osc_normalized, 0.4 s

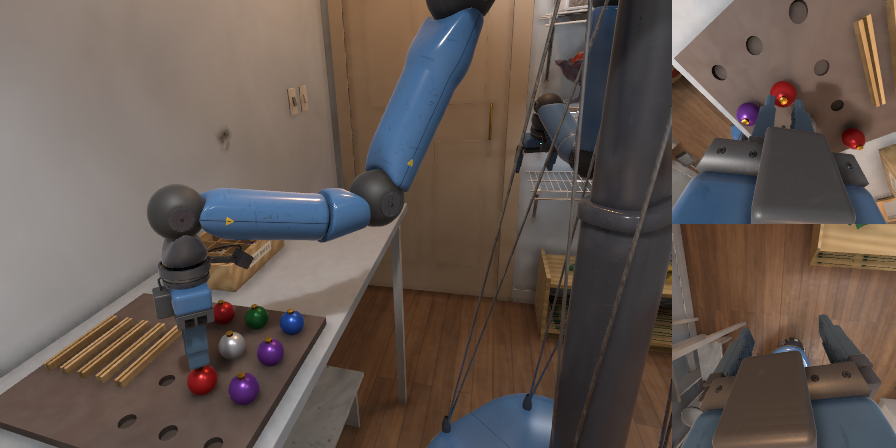R 412 -432 81, 29 -19 -94, -54 -84 0, 94. L 70 742 87, 0 11 -99, 100 1 0, 26. Base. Camera -489 751 477, 84 -40 -37, -46 -88 -9

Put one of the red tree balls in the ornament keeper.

[0.000, 0.000, 0.000, 0.000, 0.000, 0.000, -1.00, -0.003, 0.007, -0.105, 0.000, 0.000, 0.000, 0.45, 0.000, 0.000, 0.000]
